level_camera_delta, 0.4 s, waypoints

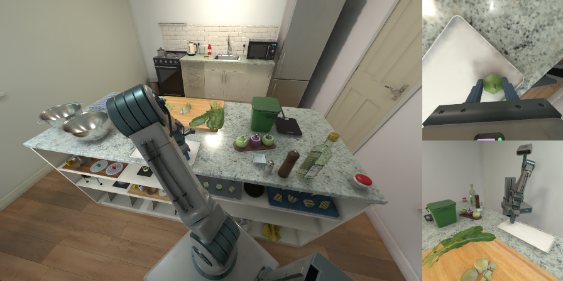R -149 614 554, 14 99 10, 61 -1 -79, 42. Base. Head -45 42. Camera 638, 0 67 74, 100 0 0

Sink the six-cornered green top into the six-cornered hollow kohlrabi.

R502486500500499500498
